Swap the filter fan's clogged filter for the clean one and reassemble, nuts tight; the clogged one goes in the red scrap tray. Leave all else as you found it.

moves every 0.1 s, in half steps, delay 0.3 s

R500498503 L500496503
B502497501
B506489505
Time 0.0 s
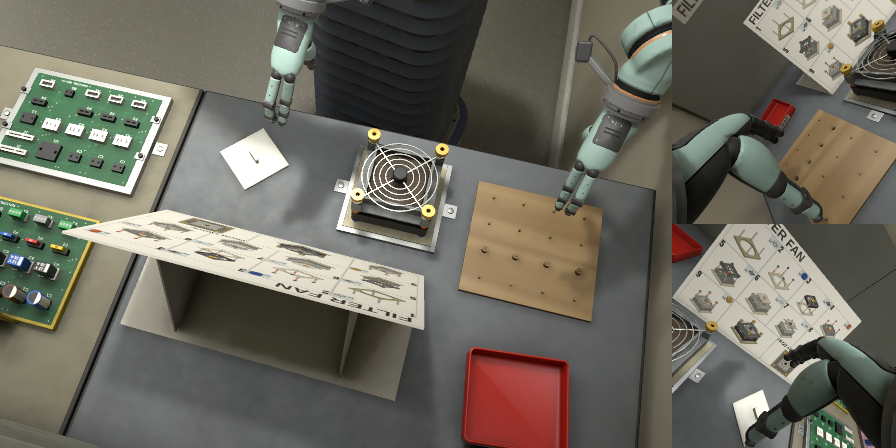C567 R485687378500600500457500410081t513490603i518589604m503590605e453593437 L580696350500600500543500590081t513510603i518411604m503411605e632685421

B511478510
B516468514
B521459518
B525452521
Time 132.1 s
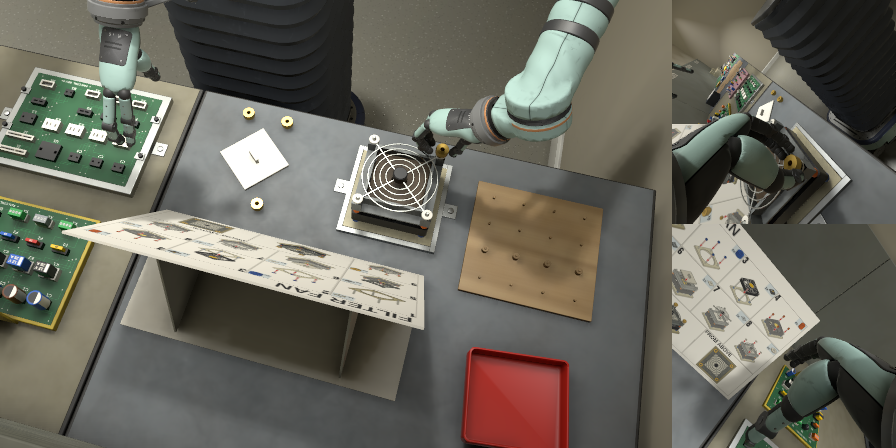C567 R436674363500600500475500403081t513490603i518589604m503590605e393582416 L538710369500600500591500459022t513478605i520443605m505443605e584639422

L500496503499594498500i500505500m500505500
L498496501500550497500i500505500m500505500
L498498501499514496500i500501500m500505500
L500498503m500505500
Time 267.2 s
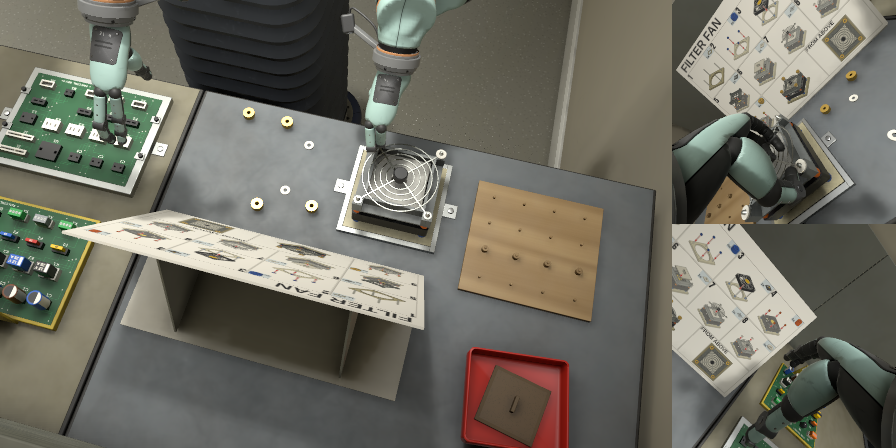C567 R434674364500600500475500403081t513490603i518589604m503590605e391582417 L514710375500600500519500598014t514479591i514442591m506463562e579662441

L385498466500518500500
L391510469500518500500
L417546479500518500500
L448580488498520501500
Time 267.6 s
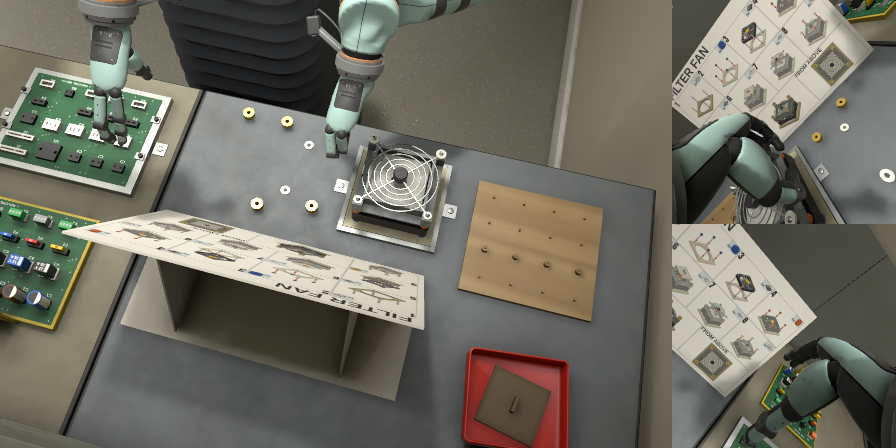C567 R434674364500600500475500403081t513490603i518589604m503590605e391582417 L497707369500600500527500596015t514480590i514441591m506463562e568670428

L479584497498516501500e485512504
L497570503498510501500
L503540503
hold
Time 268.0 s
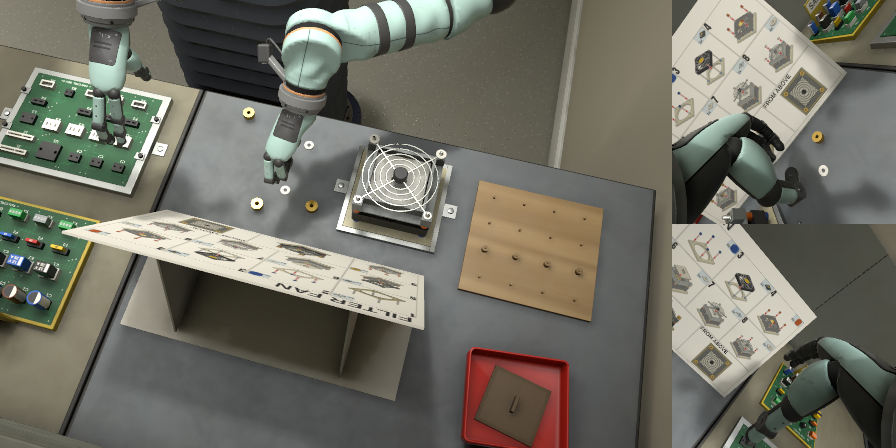C567 R433674364500600500475500403081t513490603i518589604m503590605e391582417 L478717364501600500541499591015t514480590i514441591m506463562e554678420

hold
L498498501500502500500
hold
L500496503500500500500
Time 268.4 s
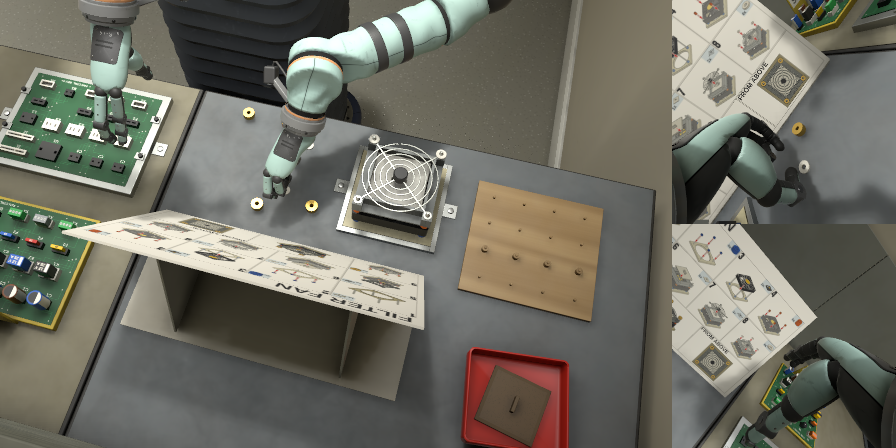C567 R434674364500600500475500403081t513490603i518589604m503590605e391582417 L478727363500600500545500589015t514480590i514441591m506463562e553679421

L500500503
L498516501
L498530501
L498528501
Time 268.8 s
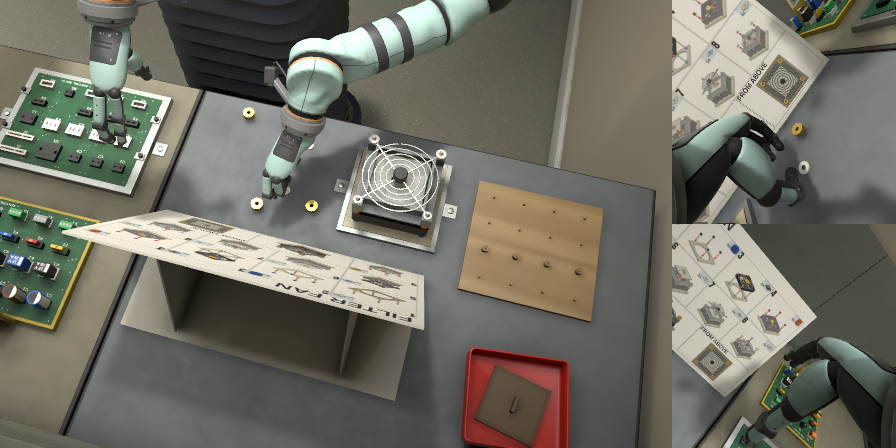C567 R434674364500600500475500403081t513490603i518589604m503590605e391582417 L478727363500600500545500589015t514480590i514441591m506463562e553678421

L500520500
L500516500
L498512501
hold
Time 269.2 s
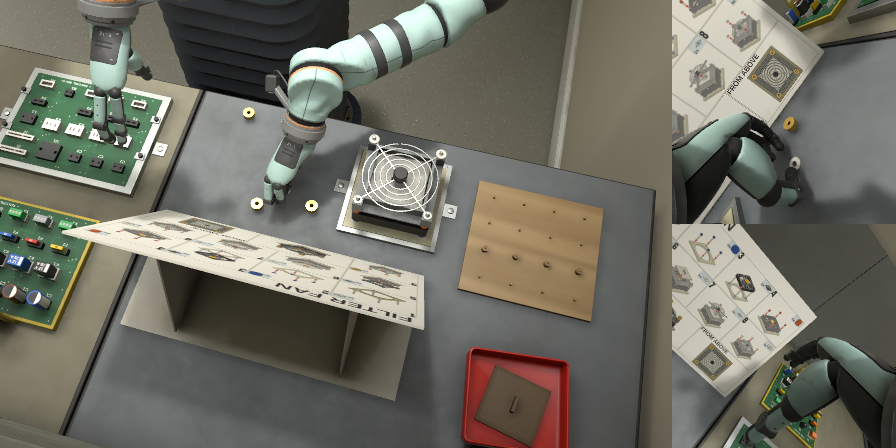C567 R434674364500600500475500403081t513490603i518589604m503590605e391582417 L478733363500600500545500589015t514480590i514441591m506463562e552680422

L498498504
Lt500497500i500502500
Lt501495500i501505500
hold
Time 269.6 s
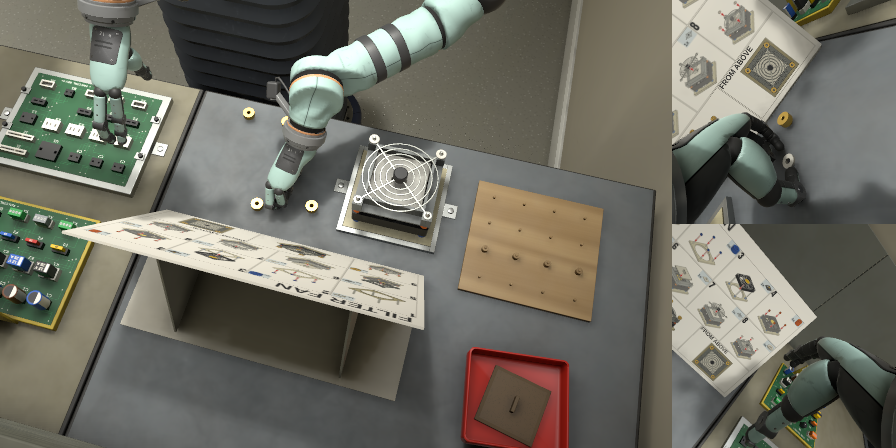C567 R434674364500600500475500403081t513490603i518589604m503590605e391582417 L478736363500600500545500589015t514480590i514441591m506463562e551681422

Li500504501
Li500504501
Lt500499500i500505500
Lt500498500i501505500
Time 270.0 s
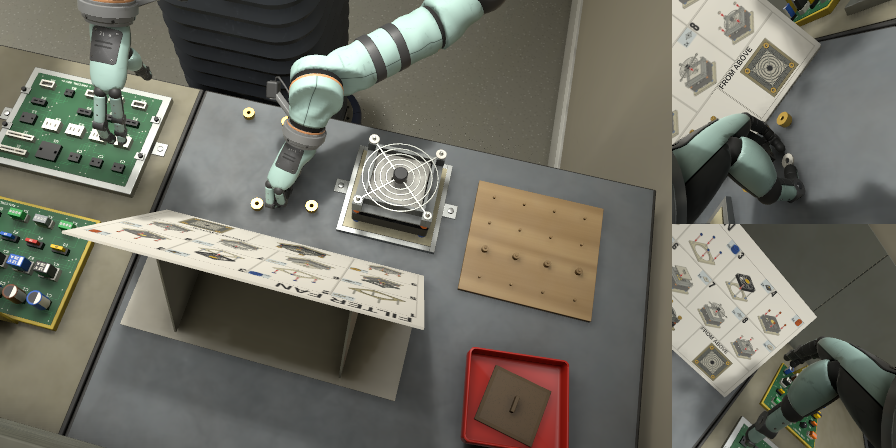C567 R434674364500600500475500403081t513490603i518589604m503590605e391582417 L478736363500600500545500589010t514476591i515445591m506463562e551681422

Lt500497500i501505500
Lt500501500i500501500
Lt500499499i500502499m500500499
Lm500500497
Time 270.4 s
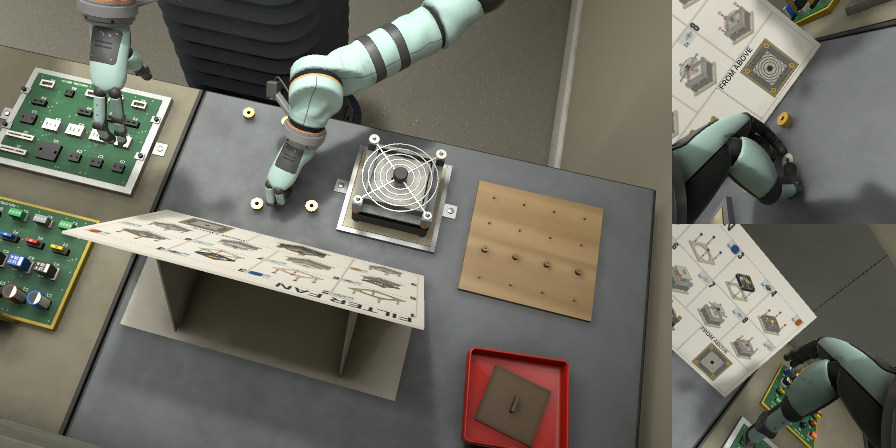C567 R434674364500600500475500403081t513490603i518589604m503590605e391582417 L478736363500600500545500589006t515474591i515449592m506463562e551681422

Lt500497499i500502499
Lm500500497
hold
hold
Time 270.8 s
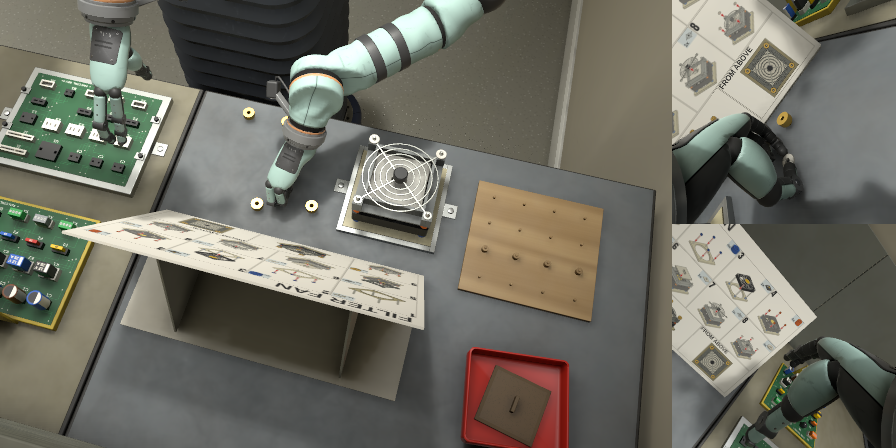C567 R434674364500600500475500403081t513490603i518589604m503590605e391582417 L478735363500600500545500589005t515475590i515450592m506463560e551681422

L498490501
L498480501
L498468501
L500454503
L501424502
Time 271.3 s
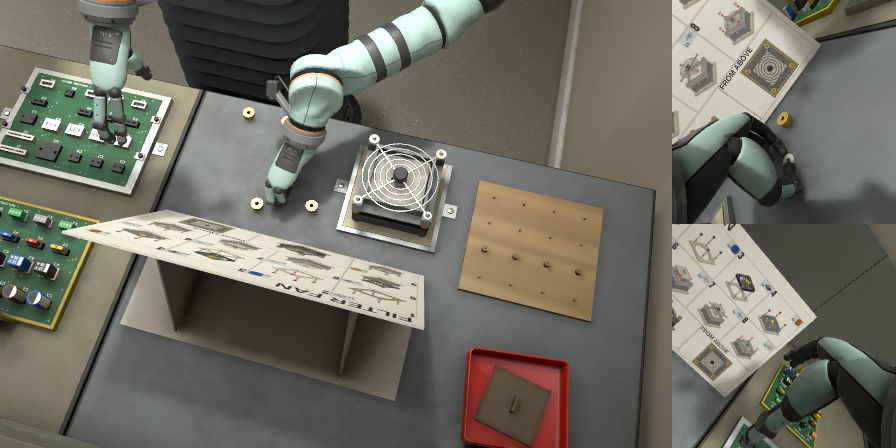C567 R434674364500600500475500403081t513490603i518589604m503590605e391582417 L478735363500600500545500589005t514474590i515450592m506463558e551681422

L504398499
L531402487
L564422470
L590460458
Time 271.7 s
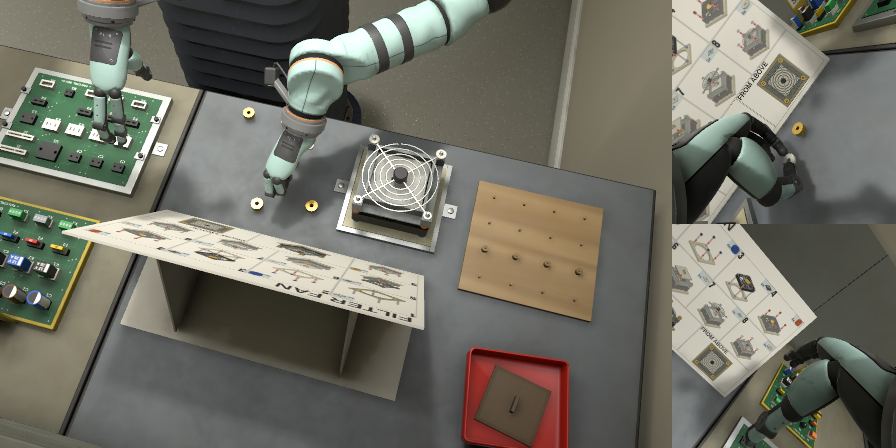C567 R434674364500600500475500403081t513490603i518589604m503590605e391582417 L478724363500600500545500589005t514474590i515450592m506463558e554678420

L602492453
L593504458
L572504468500498500500
L538502483
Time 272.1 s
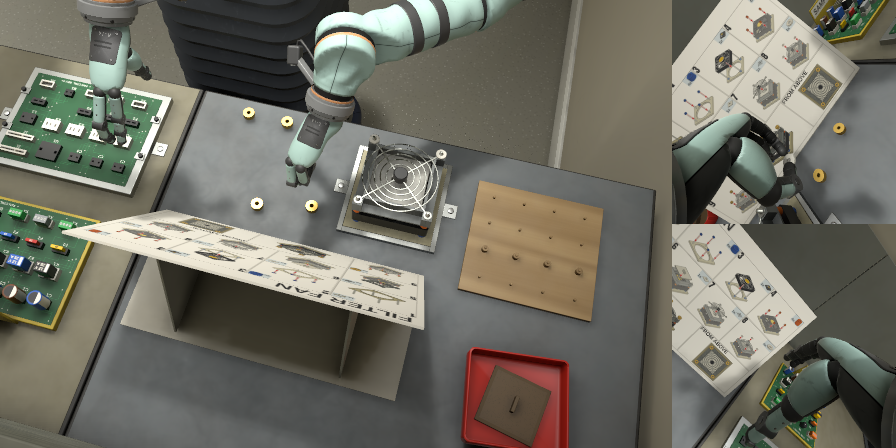C567 R433674364500600500475500403081t513490603i518589604m503590605e391582417 L491709357500600500545500589005t514474590i515450592m506463558e564667418

hold
hold
L497496503
hold
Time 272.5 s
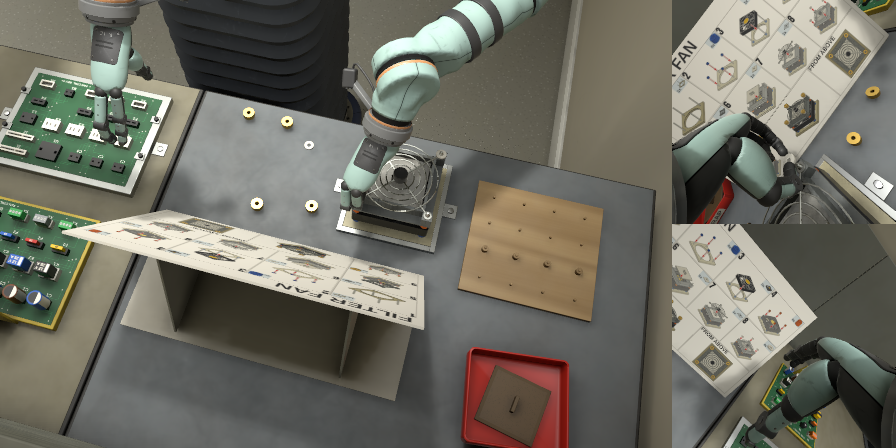C567 R434674364500600500475500403081t513490603i518589604m503590605e391581417 L507710350500600500545500589005t514474590i515450592m506463558e571660421

L500506503
L498514504500502500500
L497512503
L497506503t501498499m500500499
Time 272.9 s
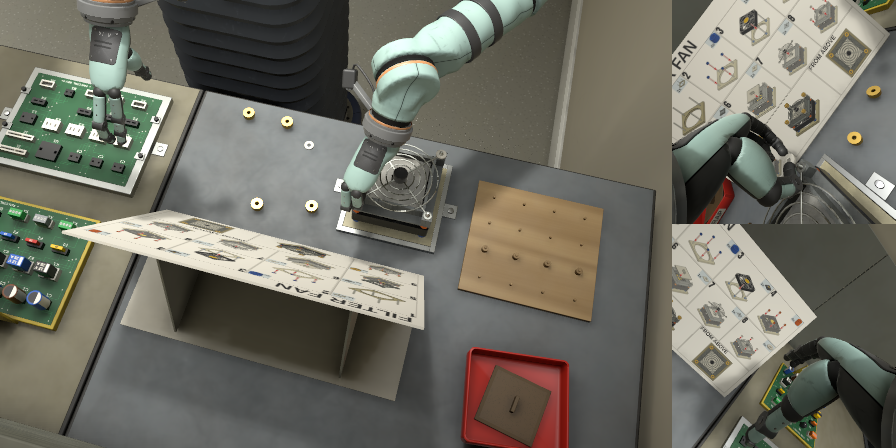C567 R433674364500600500475500403081t513490603i518589604m503590605e391582417 L507710350500600500545500590005t514474590i515450592m506463558e571660421

L497502503t500499500i500501500m500500499
Lt500501500i500499500m500500501
Lt500502500i500498500m500500501
L500496503t500503500i500497500
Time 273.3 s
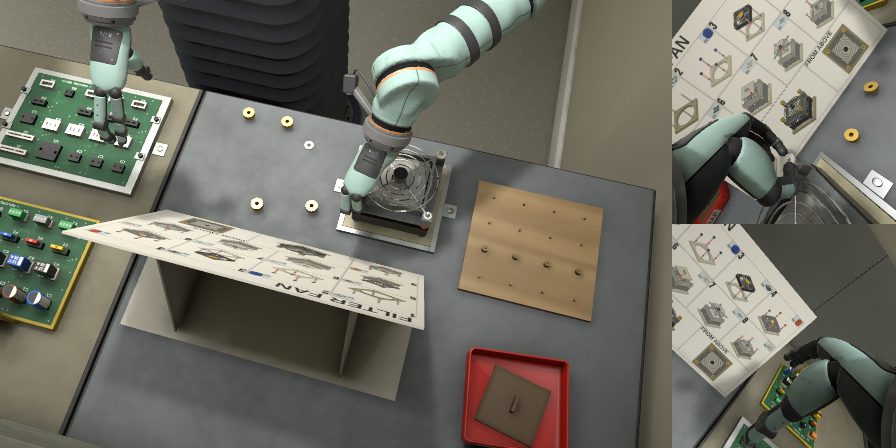C567 R434674364500600500475500403081t513490603i518589604m503590605e391581417 L507713350500600500545500589005t515474590i515450592m506463558e571662421

Lt499506500i499493500m500500502
Lt499504500m500500503
hold
L497494503m500500502
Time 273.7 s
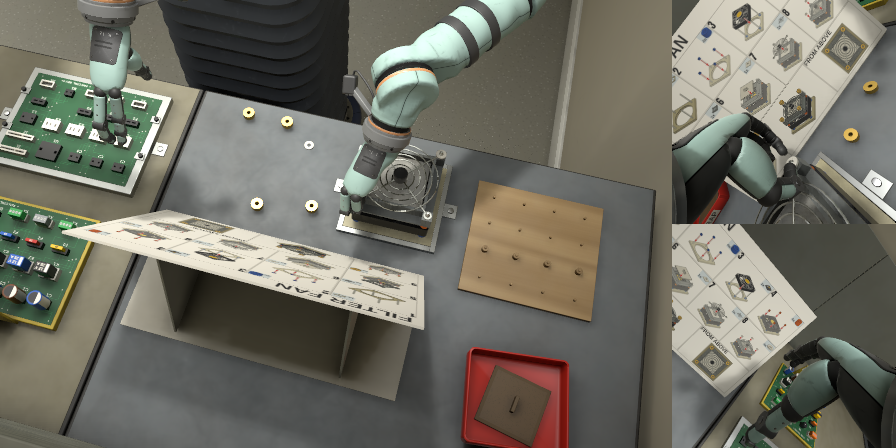C567 R434674364500600500475500403081t513490603i518589604m503590605e391581417 L507713350500600500545500589007t515476590i515449592m506463558e570662421

L498484504i500499500
L500474503
L498480501
hold
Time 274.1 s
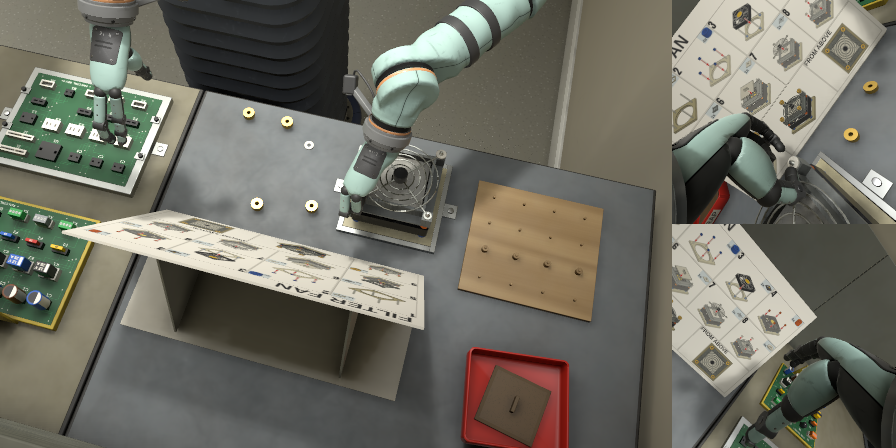C567 R434674364500600500475500403081t513490603i518589604m503590605e391582417 L507713350500600500545500589014t514479590i514443592m506463561e571662421

hold
L500496503
L498494507i500499500
L485482526499502498500
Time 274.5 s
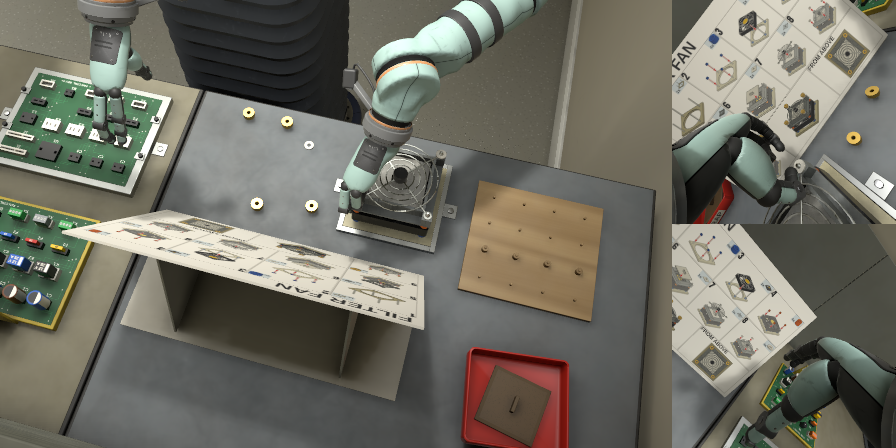C567 R434674364500600500475500403081t513490603i518589604m503590605e391581417 L507710350500600500545500589014t514479590i514442592m506463562e571660420

L472474550499504498500
L458480580500506500500
L444488602500508500500
L438496610500510500500
L441510607501512502500
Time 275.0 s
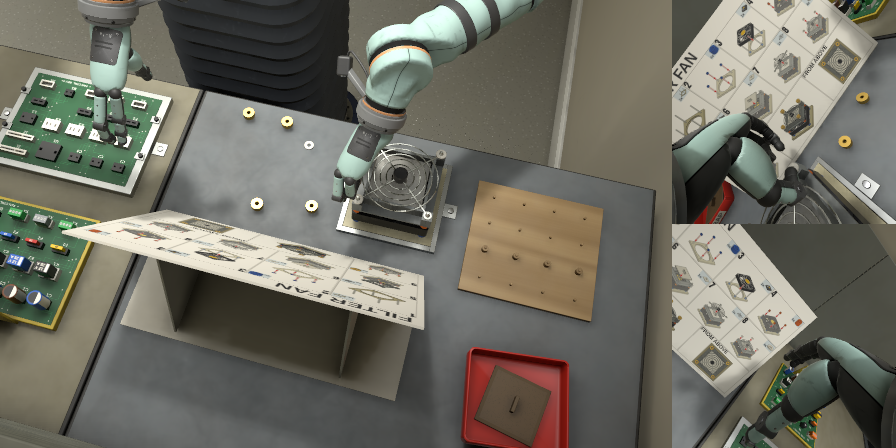C567 R434674364500600500475500403081t513490603i518589604m503590605e391581417 L504707355500600500547500588015t514479590i514441592m506463562e572660422

L454546583503512500500
L470582554502512499500
L483588527500510500500
L495572509
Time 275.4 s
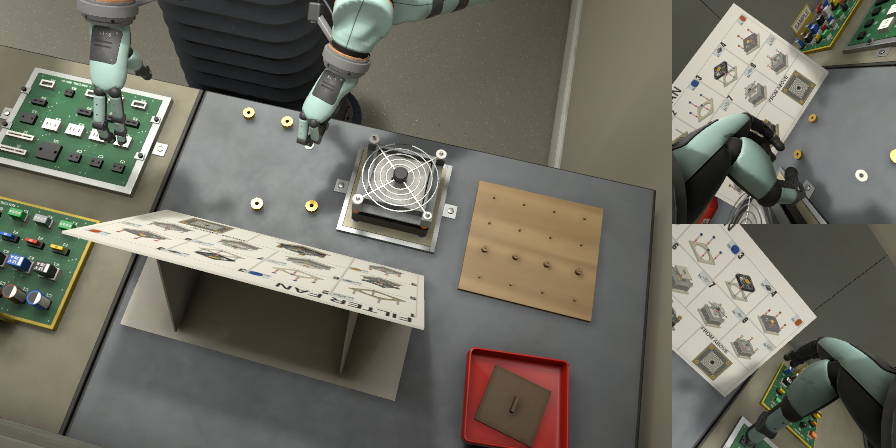C567 R434674364500600500475500403081t513490603i518589604m503590605e391582417 L491707377500600499553501585015t514479590i514441592m506463562e571666428

L500540503500504500500
L500510503500502500500
hold
hold
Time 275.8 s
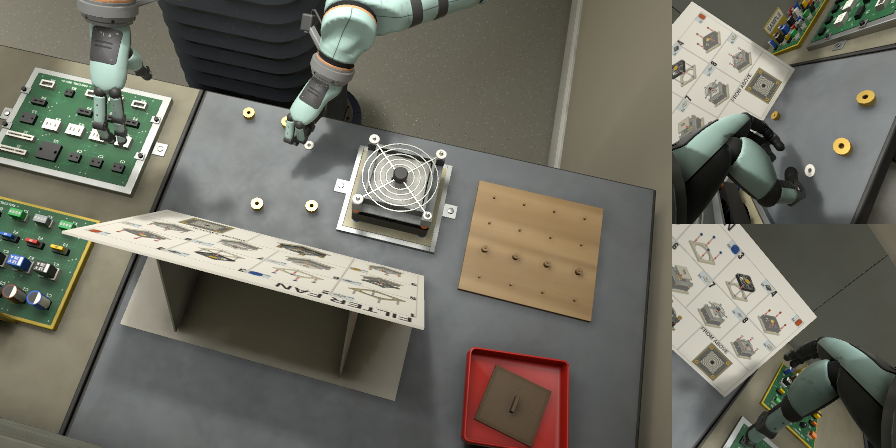C567 R434674364500600500475500403081t513490603i518589604m503590605e391582417 L487725384500600500558500581015t514479590i514441592m506463562e567674435

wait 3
L498496501
hold
hold
L498516501
L497534500
L499532498
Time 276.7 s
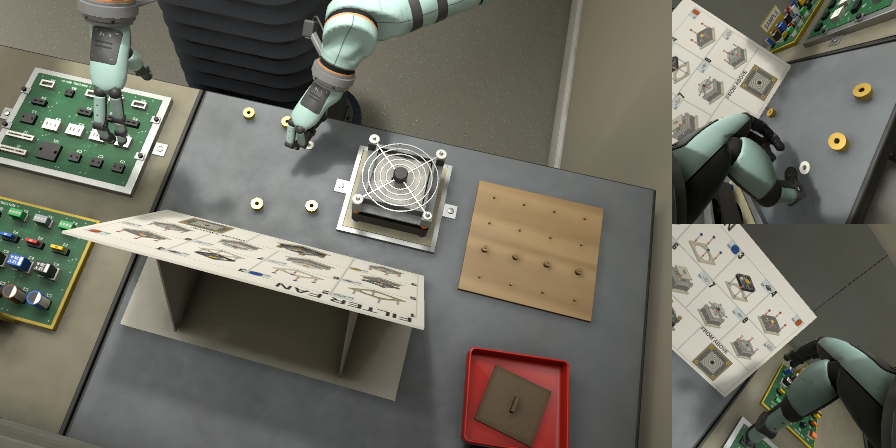C567 R434674364500600500475500403081t513490603i518589604m503590605e391582417 L487727384500600500559500581015t514479590i514441592m506463562e567674435

L500522500
L500516503
L498512504
hold
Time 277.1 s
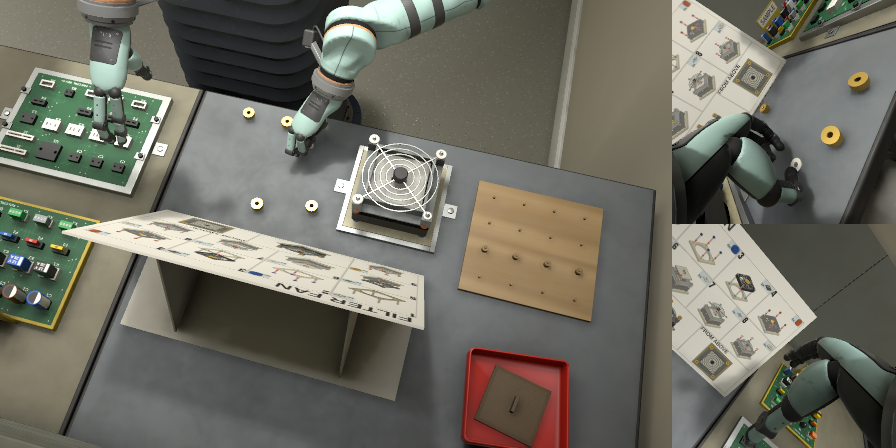C567 R434674364500600500475500403081t513490603i518589604m503590605e391582417 L487732384500600500559500581015t514479590i514441592m506463562e566676436

L498500501
Lt501497500i500503500
Lt501495500i500505500
L500498503
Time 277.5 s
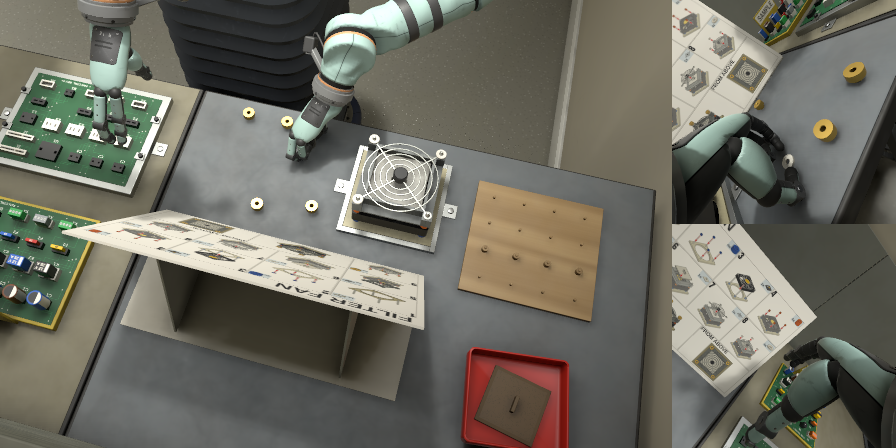C567 R434674364500600500475500403081t513490603i518589604m503590605e391582417 L487735384500600500559500581015t514479590i514441591m506463562e565677437

Li500505500
Li500504500
Lt500499500i500504500
Lt500498500i500504500
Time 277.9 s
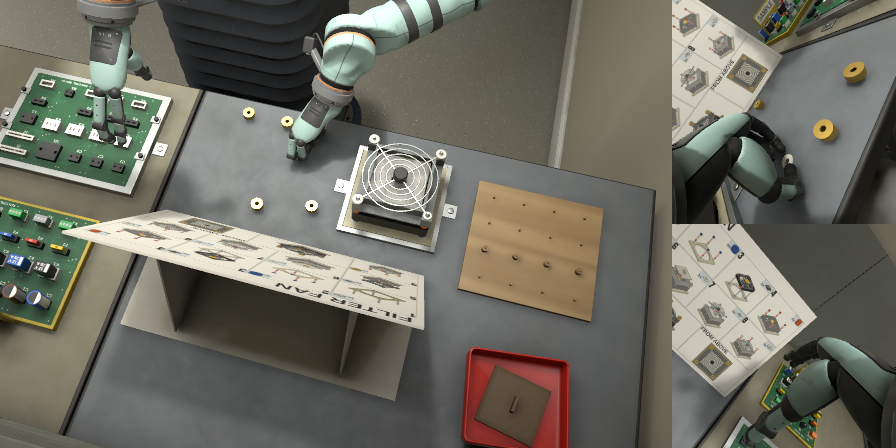C567 R434674364500600500475500403081t513490603i518589604m503590605e391582417 L487736384500600500559500581009t515475590i515445591m506463562e565677437

Lt500497500i500504501
Lt500501500i500501500
Lt500500499i500501499m500500499
Lt500498498i500503498m500500497
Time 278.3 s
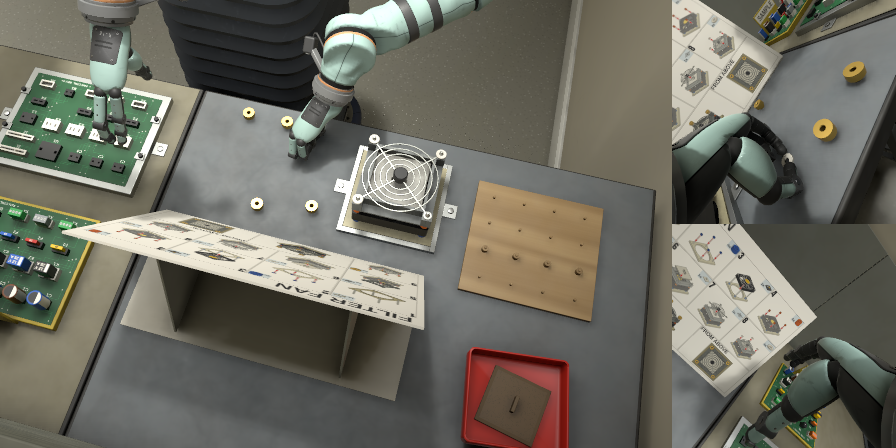C567 R434674364500600500475500403081t513490603i518589604m503590605e391582417 L487736384500600500559500581005t515474591i515449591m506463562e565677437

hold
Lm500500497
Li500502500
hold
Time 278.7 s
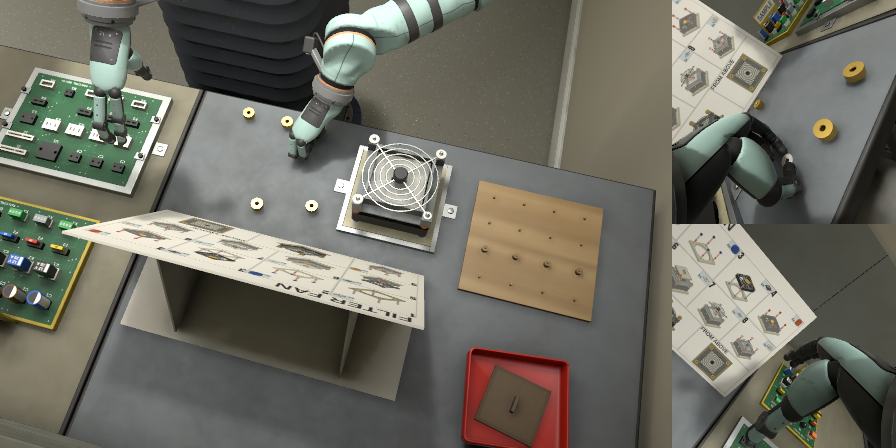C567 R434674364500600500475500403081t513490603i518589604m503590605e391582417 L487736384500600500559500581005t514474590i515450591m506463560e565677437

L498496501
L498490501
L498480501
L500468503
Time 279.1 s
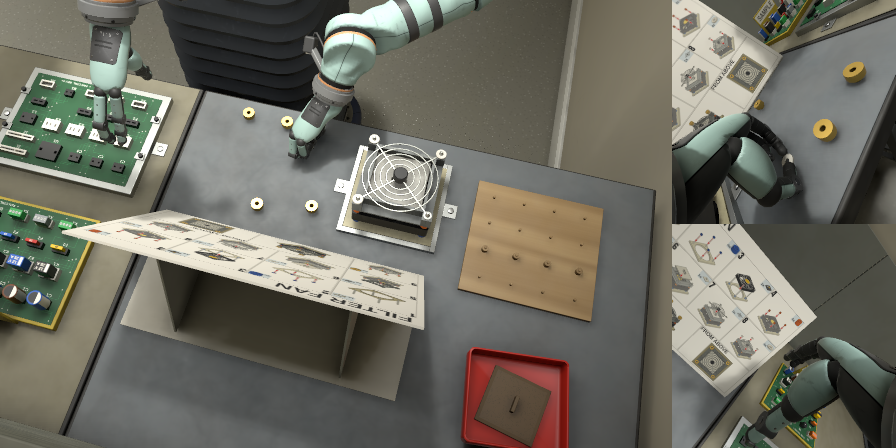C567 R434674364500600500475500403081t513490603i518589604m503590605e391582417 L487735384500600500559500581005t514474590i515450592m506463558e565677437

L500452503e513482484
L498422501e519470473
L505396496
L526400475
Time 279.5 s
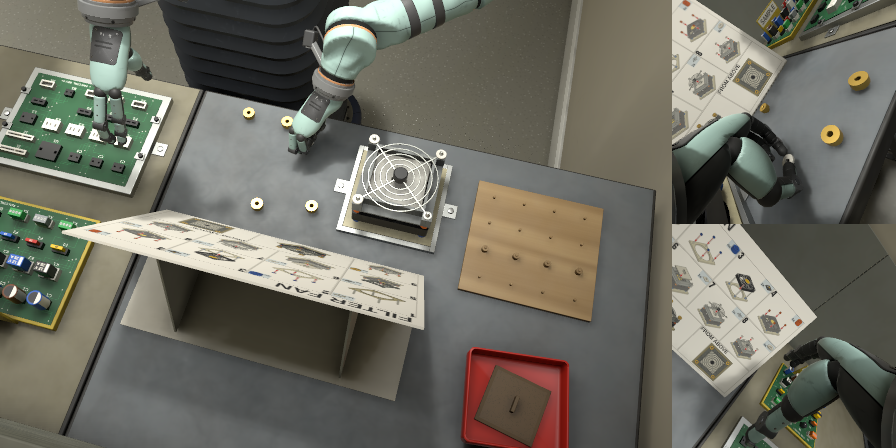C567 R434674364500600500475500403081t513490603i518589604m503590605e391582417 L487731384500600500559500581005t514474590i515450592m506463558e566676436

L553422451
L576458431t501498500i501503498
L588490421
L592502417
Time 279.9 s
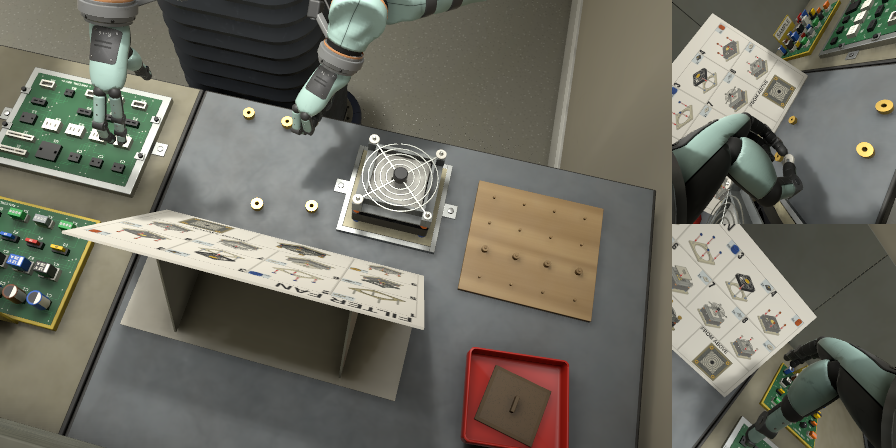C567 R433674364500600500475500403081t513490603i518589604m503590605e391582417 L492711380500600500559500581005t514474590i515450592m506463558e572667430

L592504417500500500500
L591502416
L588502418e499480483
L576502431e494494484
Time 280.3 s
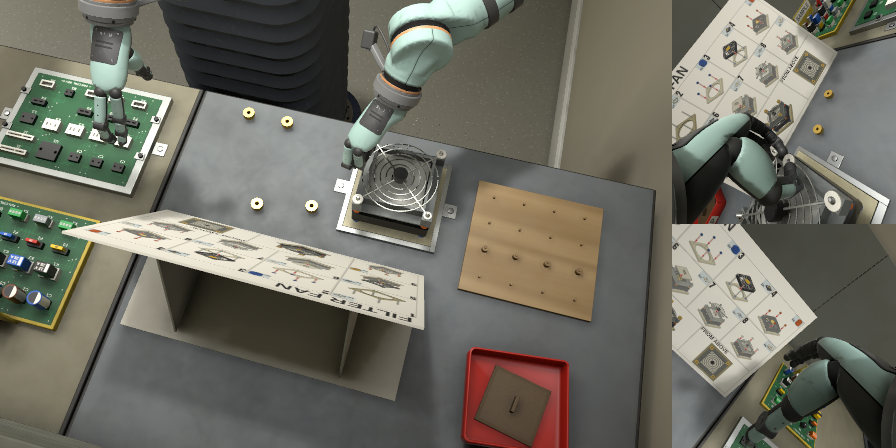C567 R434674364500600500475500403081t513490603i518589604m503590605e391582417 L511709362500600501559500581005t515474591i516451591m506463558e580650427

L558500448
L531498474
hold
L498496504
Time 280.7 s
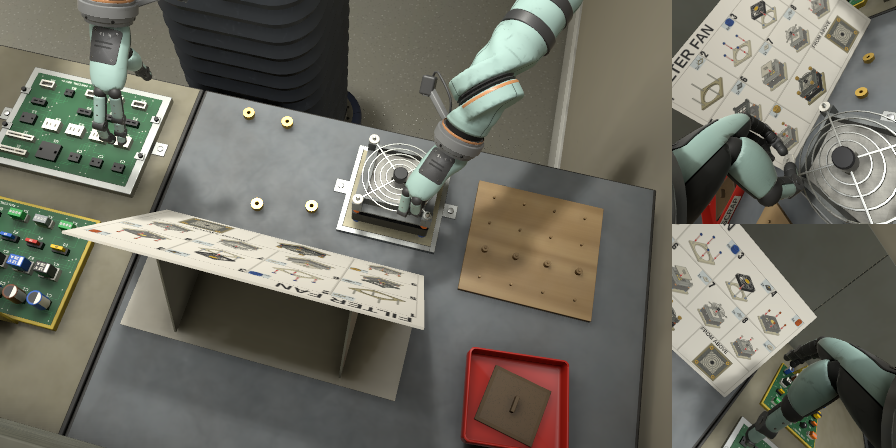C567 R434674364500600500475500403081t513490603i518589604m503590605e391582417 L529710345499600501559500581005t515474591i516451591m506463558e580644423

hold
L497498503
L498508504
L500516506
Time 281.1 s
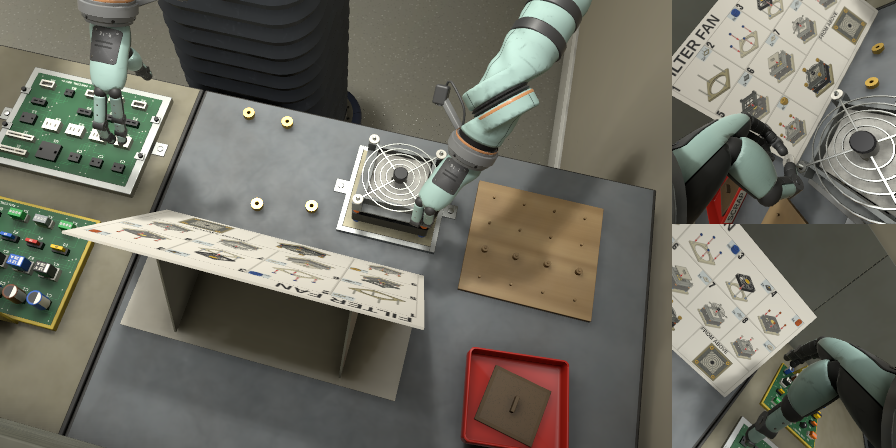C567 R434674364500600500475500403081t513490603i518589604m503590605e391582417 L532710343500600500559500581005t515474591i516451591m506463558e580644422

L498514504
L498508504i500501499
Lt500499500i500501500
Lt500501500i500499500
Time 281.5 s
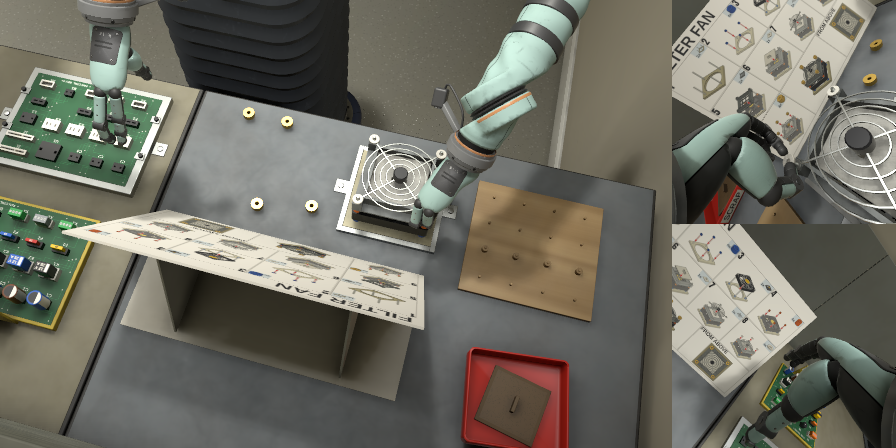C567 R434674364500600500475500403081t513490603i518589604m503590605e391582417 L532713343500600500559500581005t515474591i516451591m506463558e580645422

Lt500502500i500499500
Lt500503500i500497500
Lt499505500i499493500m500500502
Lt499503500m500500503
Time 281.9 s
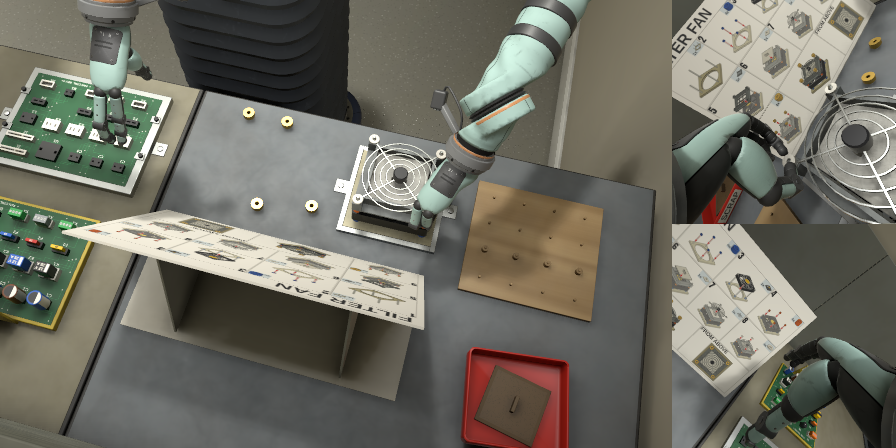C567 R434674364500600500475500403081t513490603i518589604m503590605e391582417 L532714343500600500559500581006t515475591i516450591m506463558e579646422

Li499495500m500500503
L498494501m500500503
L498484501
L498474504
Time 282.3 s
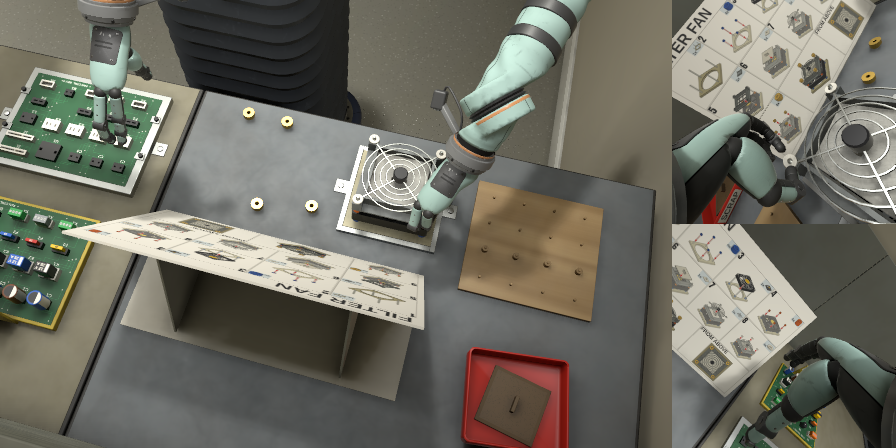C567 R434674364500600500475500403081t513490603i518589604m503590605e391582417 L532714343500600500559500581013t514479591i515444591m506463560e579646422

L498480504
hold
L498494501
hold
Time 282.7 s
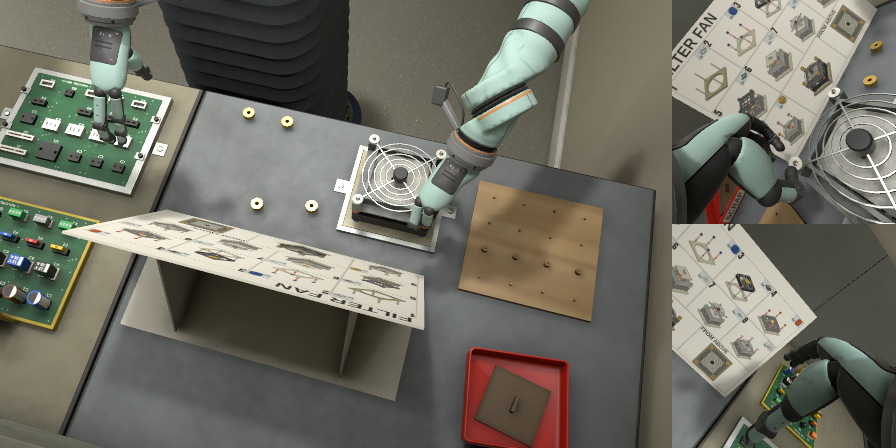C567 R434674364500600500475500403081t513490603i518589604m503590605e391582417 L532711343500600500559500581014t514479591i514442591m506464562e580645422

L498496504
L495498509
L493500514
hold
hold
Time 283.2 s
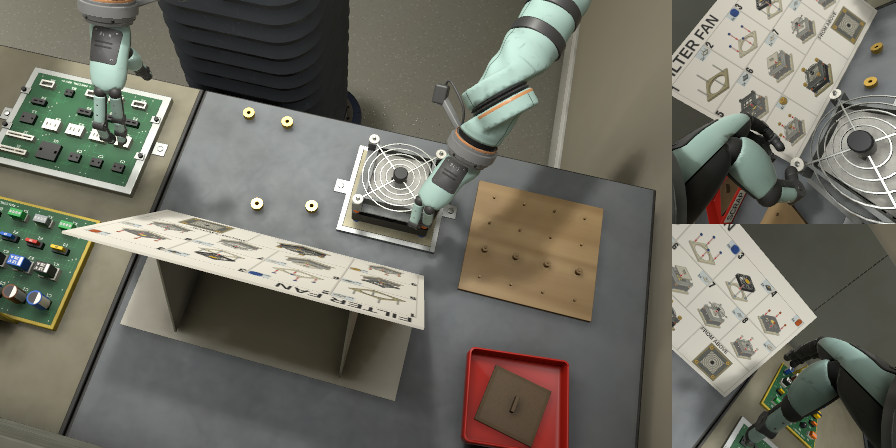C567 R434674364500600500475500403081t513490603i518589604m503590605e391582417 L532710343500600500559500581014t514479591i514442591m506463562e580644422

hold
Lt500495500i500505501
hold
L498496504
Li501506500
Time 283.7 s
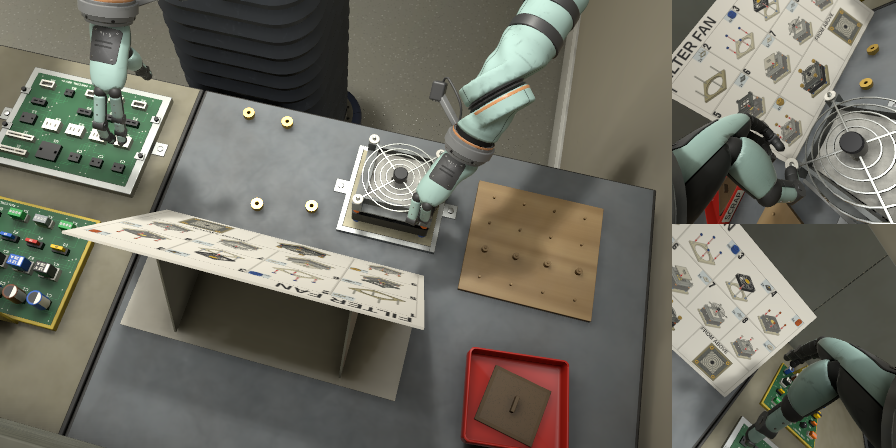C567 R434674364500600500475500403081t513490603i518589604m503590605e391582417 L531711345500600500559500581014t514479591i514442591m506463562e580644423

Li501506500
Lt501499500i501506500
Lt501498500i501506500
Lt500497500i500506499
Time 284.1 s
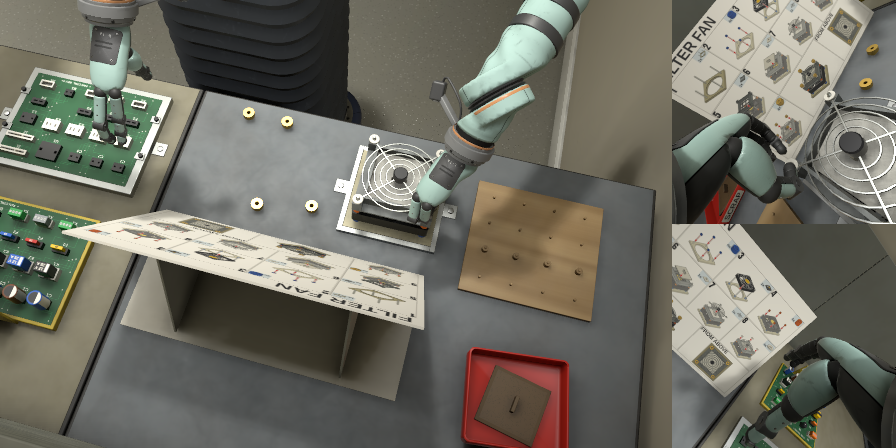C567 R434674364500600500475500403081t513490603i518589604m503590605e391582417 L531711345500600500559500581006t514474591i515448592m506463562e581644423

Lt500496500
Lt500496500i500502499
Lt500495500
Lt500495500
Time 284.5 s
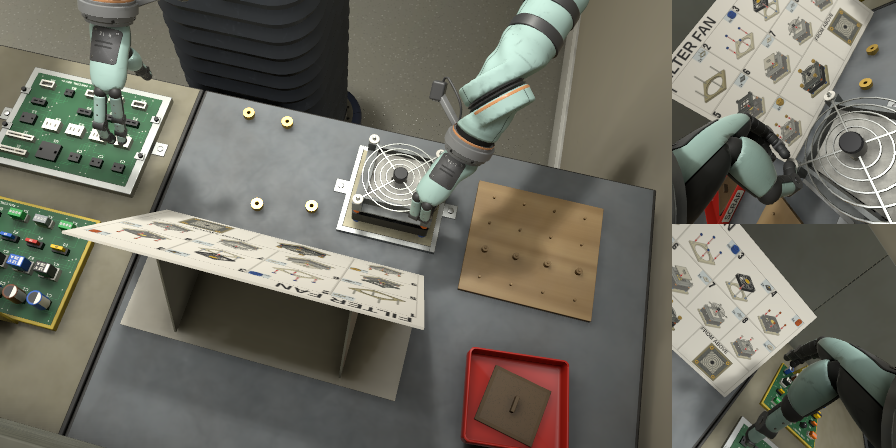C567 R434674364500600500475500403081t513490603i518589604m503590605e391582417 L531711345500600500559500581000t515472591i516455592m506463562e581644423

Lt500495500
Lt500499499i500501500
Lt500498498i500503498m500500498
L498502501i501504498m500500497
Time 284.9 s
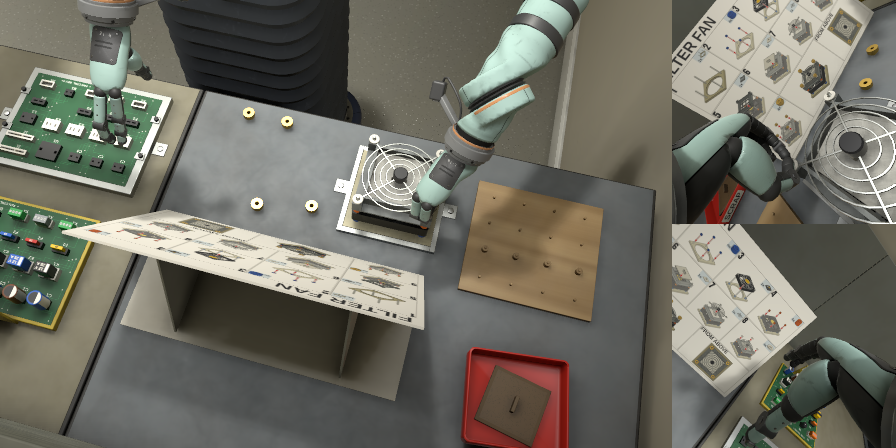C567 R434674364500600500475500403081t513490603i518589604m503590605e391582417 L531711345500600500559500581000t515467591i516457592m506463562e581644423

L498510501
L500512500m500500497
L503506497
L503498495
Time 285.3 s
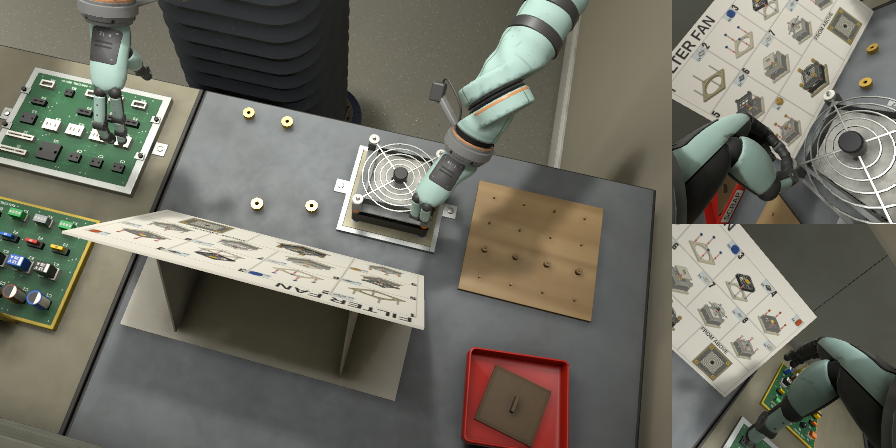C567 R434674364500600500475500403081t513490603i518589604m503590605e391582417 L531712345500600500559500581000t514467591i516458591m506463560e580644423

L503496495
L503490495
L502480499i500502499
L500478503t500500499i500500499
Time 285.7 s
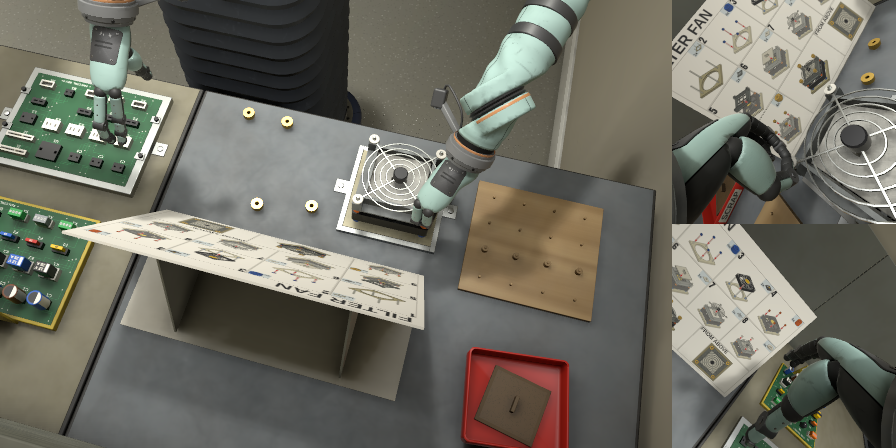C567 R434674364500600500475500403081t513490603i518589604m503590605e391582417 L532713343500600500559500581000t514467591i516458591m506463558e580646422

L498486504t500505500i499493500m499500502
Lt500511500i498486501m499499503
Lt500512501i498485501
Lm500500502
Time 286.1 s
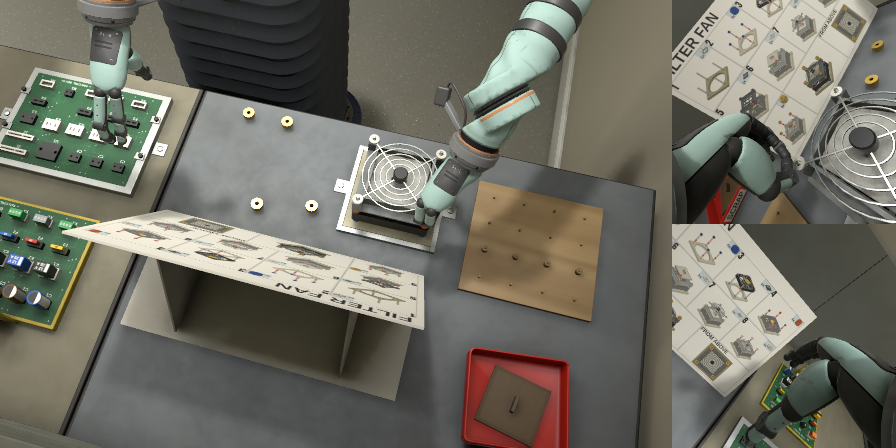C567 R434674364500600500475500403081t513490603i518589604m503590605e391582417 L533710343500600500559500581000t514467590i516457591m506463558e580644422

Lt500504500
Lm500501502
Li500500499
Li500501500
